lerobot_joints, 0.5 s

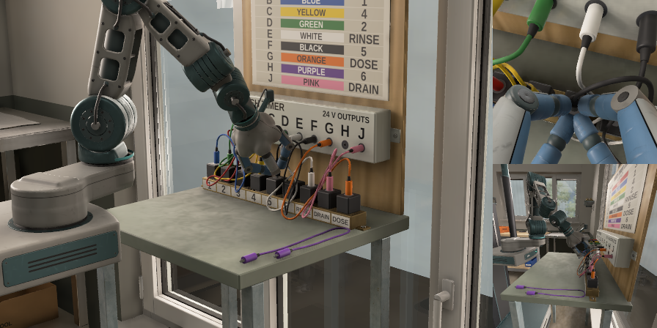R joints -16 64 6 139 -36 12 87, 580 -62 94, 62 18 -77, -33 -83 -46, 7, tips 0 -18 156, 17 0 156, 0 8 153, -10 0 154. Torso joints 576. Base. Camera -643 -1367 523, 64 73 -23, 75 -66 -2
{"j1.pos": -16.2, "j2.pos": 64.1, "j3.pos": 6.0, "j4.pos": 138.7, "j5.pos": -36.3, "j6.pos": 12.3, "j7.pos": 86.6, "grip.pos": 4, "thumb_x.pos": 0.0, "thumb_y.pos": -17.5, "thumb_z.pos": 155.8, "index_x.pos": 17.2, "index_y.pos": 0.0, "index_z.pos": 155.9, "middle_x.pos": 0.0, "middle_y.pos": 8.0, "middle_z.pos": 153.3, "ring_x.pos": -10.1, "ring_y.pos": 0.0, "ring_z.pos": 154.0, "t1.pos": 576.4, "forward.pos": 0.0, "left.pos": 0.0, "turn_left.pos": 0.0}

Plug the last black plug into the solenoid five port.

{"j1.pos": -16.3, "j2.pos": 63.6, "j3.pos": 8.2, "j4.pos": 139.0, "j5.pos": -35.5, "j6.pos": 10.3, "j7.pos": 85.6, "grip.pos": 0, "thumb_x.pos": 0.0, "thumb_y.pos": -2.7, "thumb_z.pos": 147.9, "index_x.pos": -5.5, "index_y.pos": 0.0, "index_z.pos": 142.9, "middle_x.pos": 0.0, "middle_y.pos": -8.7, "middle_z.pos": 142.5, "ring_x.pos": 7.6, "ring_y.pos": 0.0, "ring_z.pos": 143.0, "t1.pos": 576.1, "forward.pos": 0.2, "left.pos": 0.0, "turn_left.pos": 0.0}
